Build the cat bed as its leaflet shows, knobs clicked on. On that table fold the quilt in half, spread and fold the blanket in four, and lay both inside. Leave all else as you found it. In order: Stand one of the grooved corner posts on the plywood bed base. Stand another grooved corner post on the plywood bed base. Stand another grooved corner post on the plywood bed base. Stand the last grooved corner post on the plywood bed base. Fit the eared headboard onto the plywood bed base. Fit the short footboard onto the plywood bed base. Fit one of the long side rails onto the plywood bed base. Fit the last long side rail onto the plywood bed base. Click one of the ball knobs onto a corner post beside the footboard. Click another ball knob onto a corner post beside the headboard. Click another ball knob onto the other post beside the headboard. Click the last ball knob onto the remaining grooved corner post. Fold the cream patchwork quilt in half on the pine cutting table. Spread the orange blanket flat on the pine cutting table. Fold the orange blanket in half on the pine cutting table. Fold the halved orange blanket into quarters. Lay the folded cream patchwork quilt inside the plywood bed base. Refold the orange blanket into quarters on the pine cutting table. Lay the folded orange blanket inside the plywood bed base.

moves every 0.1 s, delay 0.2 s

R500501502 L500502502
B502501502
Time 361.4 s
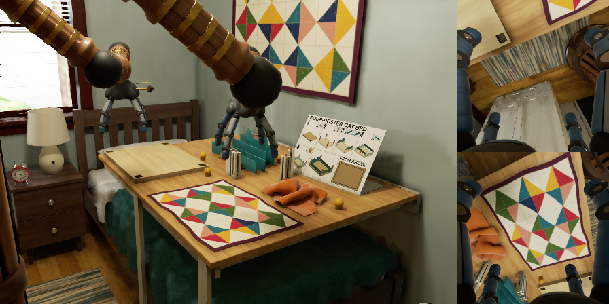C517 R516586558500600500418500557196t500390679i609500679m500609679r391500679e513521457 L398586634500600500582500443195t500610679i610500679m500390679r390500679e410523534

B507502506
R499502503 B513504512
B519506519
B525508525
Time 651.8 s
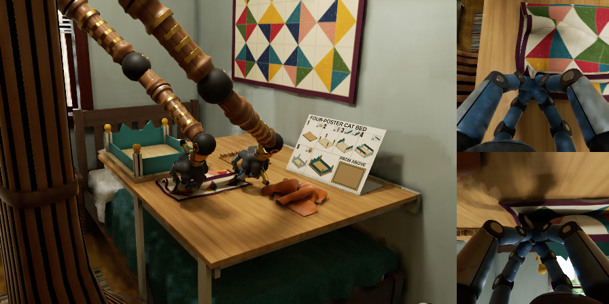C517 R517643653460566564415447502009t500485675i512499673m500514675r485499674e489536544 L457643615465576555532454583005t500514675i510499673m500490673r495502670e413529626

L499501501500500500500
hold
L499500500
R499500499t500516490i477501484 Lt500483489m500522484
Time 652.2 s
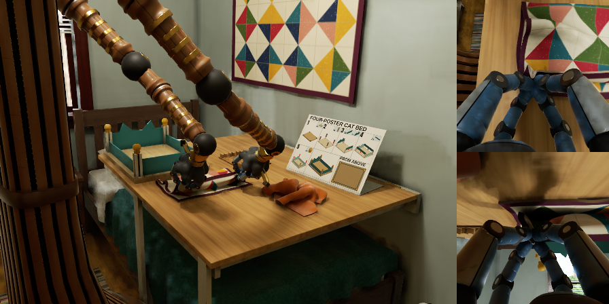C517 R518643652460564565416446501009t500485675i512499673m500514675r485499674e489536544 L458643614465576556532454583005t500514675i510499673m500490673r495502670e413529624

Rt500508494i487501491m500485489r515501490 Lt500491494i488501491m500512491r506498495
Rt500492501i506501501m500505500r496501500 Lt500508500i508501501m500492501r487498504
Rt500481504i520501505m500519504r482500504 Lt500517503i523501505m500477505r473498508
Rt500480505i523501506m500521505r479501505 Lt500520504i525501506m500477506r472498509
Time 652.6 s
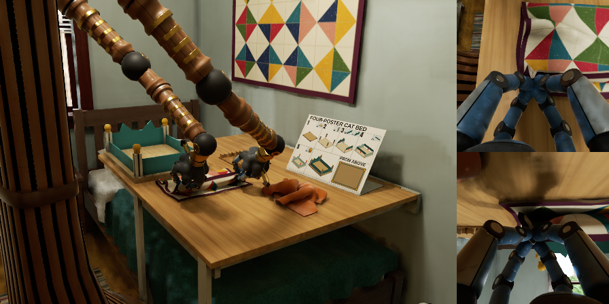C517 R518643652460564565416446501010t500485675i513499673m500514675r485499674e489536544 L458643614465576556532454583006t500515675i511499673m500489673r494502670e413529624

Rm500517504 Li519500505
Rt500496500i507500501m500507501r493500501 Lt500505501i507500502
hold
hold
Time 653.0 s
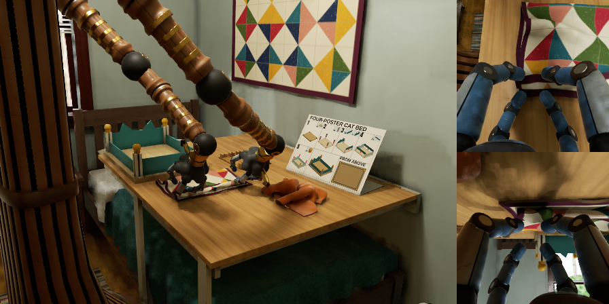C517 R518643652460564565416446501050t500465679i535500679m500535679r465500679e489536544 L458643614465576556532454583049t500535679i535500679m500467679r467500679e413529624

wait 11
R498500500
hold
hold
hold
R500494499497500498500e510492493 L499494499498500499500
R502487496494500496500e516485483 L500487497495500497500
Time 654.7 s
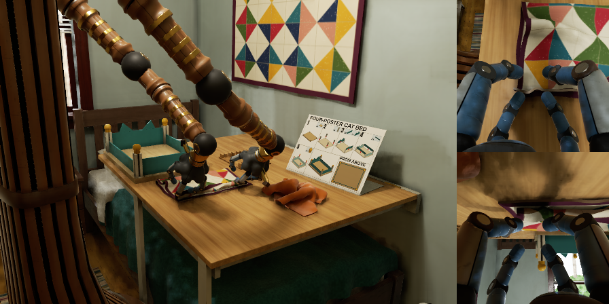C517 R518643652460564565416446501050t500465678i535500678m500535679r465500679e489536544 L458643614465576556532454583050t500535679i535500679m500466679r465500679e413529624

R503481494492500495500e521479479 L500482497492500495500
R503477493490500494500 L499479496490500494500
R504474492489499493500 L499475496489500493500e493499550
R504472491488499492500 L499473495489500493500e491497546
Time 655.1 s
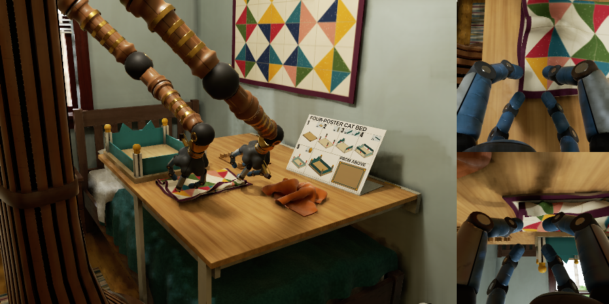C517 R519635650465574557412453508051t500465678i535500678m500535679r465500679e497528535 L459635612471584547529461587050t500535679i535500679m500466679r465500679e412530644

R503476492489500493500 L499476496490500494500
R502481494492500495500 L499482497492500496500
R501489496495499497500 L500489498495500498500
R500495499
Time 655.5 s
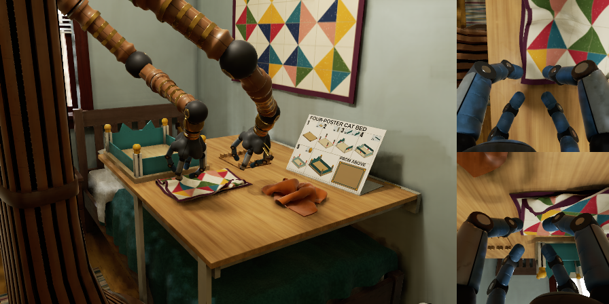C517 R521625646473586544408464515051t500465678i535500678m500535679r465500679e508513530 L459625610480592533526472592050t500535679i535500679m500466679r465500679e407530661

R499499500 L499500499
hold
hold
hold
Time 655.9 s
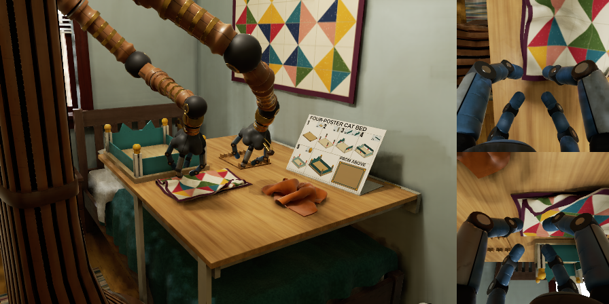C517 R522624645474587543408465515051t500465678i535500678m500535679r465500679e509511531 L459624609480593532526474593050t500535679i535500679m500466679r465500679e407530662

hold
hold
hold
hold
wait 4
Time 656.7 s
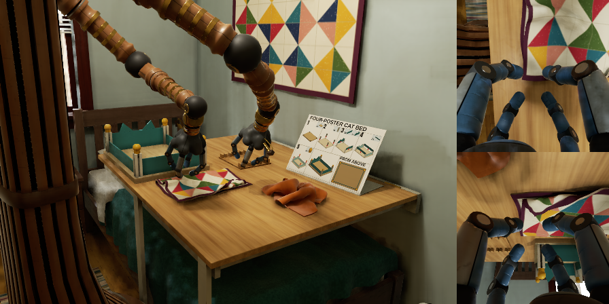C517 R522624645474587543408465515051t500465678i535500678m500535679r465500679e509511531 L459624610480593532526474593050t500535679i535500679m500466679r465500679e407530662

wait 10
R498501500499501500500
R496501503498502500500t500504500i496500500m500495500r504500500
R493501507497504499500
R490503511495507499500i496500500r504500500
R487504514493510499500i497500499m500497499r503500499e508489522
R484505518491512498500t500506498i490500496m500490496r510500496e509487530
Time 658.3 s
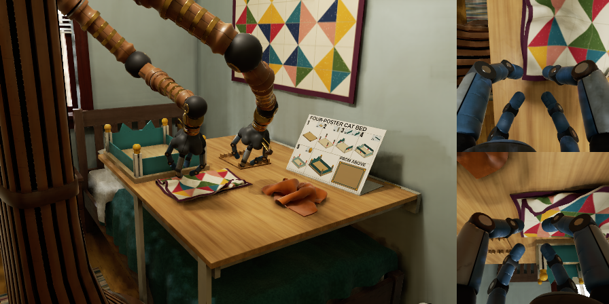C517 R520625647476588540408466521043t500469678i532500679m500531679r468500679e511510534 L459624609480593532526474593050t500535679i535500679m500466679r465500679e407530662

R483505520490513498500t500501500i499500500m500498500r501500500e507489535
R482505521490514498500t500504499i494500498m500494498r506500498
R483505521490514498500t500498501i504500502m500505502r496500502
R483505520490514498500t500498501r497500502
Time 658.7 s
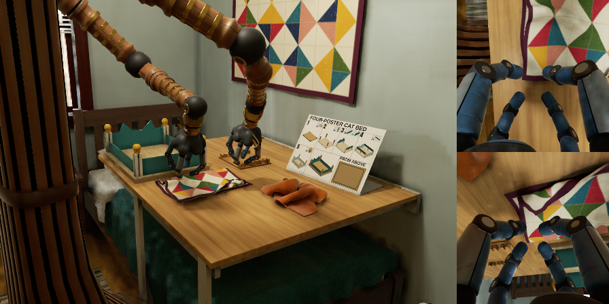C517 R514627655484594532414471542035t500472678i526500677m500526677r473500677e514505548 L459624610480593532526474593050t500535679i535500679m500466679r465500679e407530662

R482505520489514498500i504500502
R482505521489514498500m500502501e492498544
R483507521490514498500e489499545
R484511520490513498500
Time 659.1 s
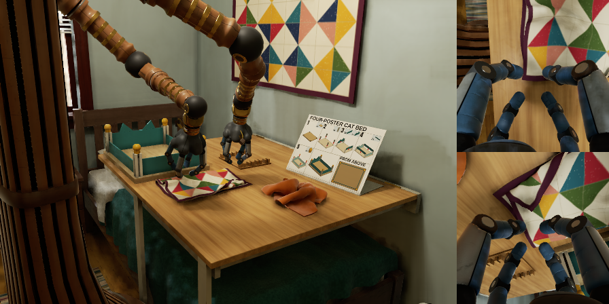C517 R508630664491598519425481563040t500470678i529500678m500530678r471500679e511506566 L459624609480593532526474593050t500535679i535500679m500466679r465500679e407530662

R484516518491513498500
R486525515493512497500
R489532512494510496500
R492532508496507496500
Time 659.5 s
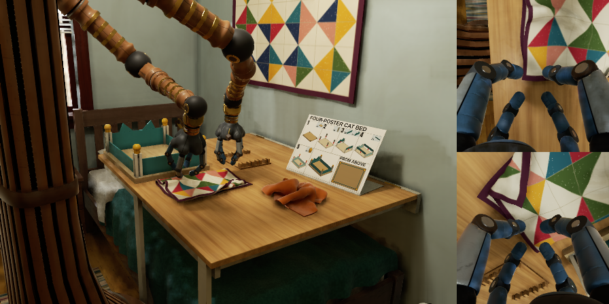C517 R502636673496600505440493579040t500470679i529500679m500530679r471500679e503510584 L459624610480593532526474593050t500535679i535500679m500466679r465500679e407530662

R495529503498505497500e478513521
R498523500
R500515498
R500507498
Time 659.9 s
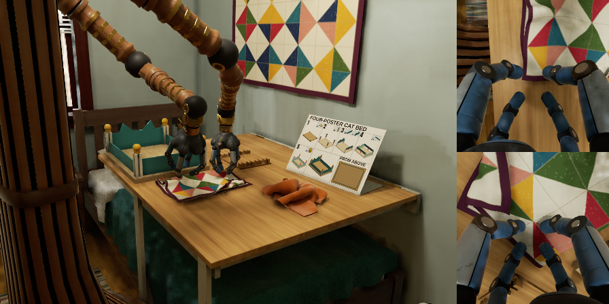C517 R500649675500600499448500585041t500470679i529500679m500530679r471500679e493517593 L459624610480593532526474593050t500535679i535500679m500466679r465500679e407530662

hold
hold
hold
R500501498
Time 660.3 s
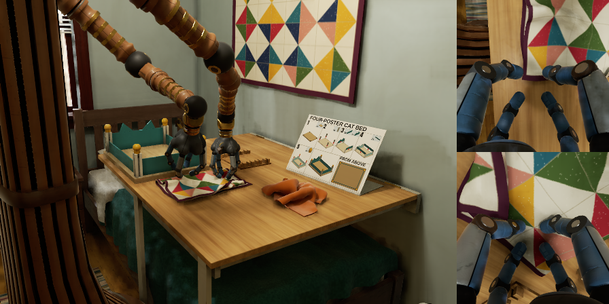C517 R500652675500600500448500585041t500470679i529500679m500530679r471500679e492518593 L459624609480593532526474593050t500535679i535500679m500466679r465500679e407530662

R503501496
R506500492
R507500489
R509500487
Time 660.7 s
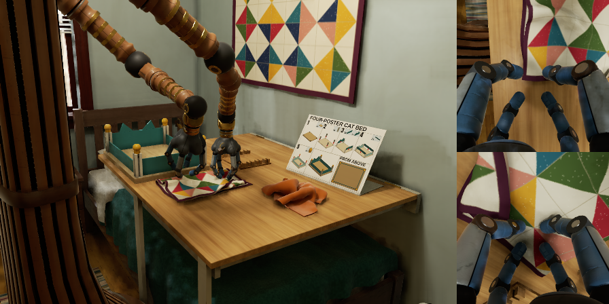C517 R501652673500600500448500585041t500470679i529500679m500530679r471500679e493518592 L459624610480593532526474593050t500535679i535500679m500466679r465500679e407530662

R511500486
R511500486
R511500485e509496492
R511500485
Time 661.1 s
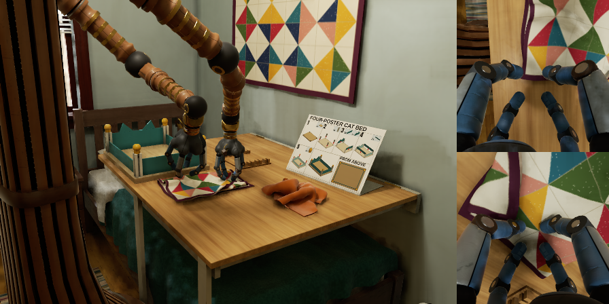C517 R506652667500600500448500585041t500470679i529500679m500530679r471500679e496518586 L459624609480593532526474593050t500535679i535500679m500466679r465500679e407530662

R511500486
R511500486
R511500486
R512500485
